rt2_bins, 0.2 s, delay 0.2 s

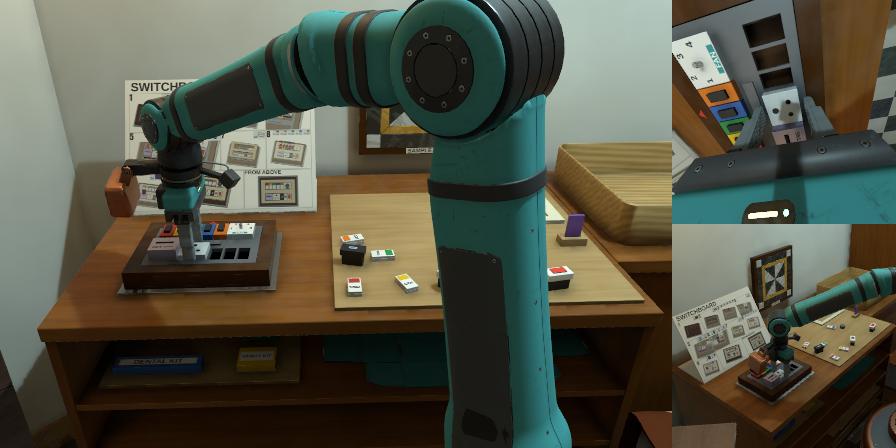R 443 504 840, 1 0 -100, -99 -14 -1, 54. Camera -379 145 1318, 88 11 -46, 12 -99 -1

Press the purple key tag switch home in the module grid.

0 128 129 137 128 128 128 130
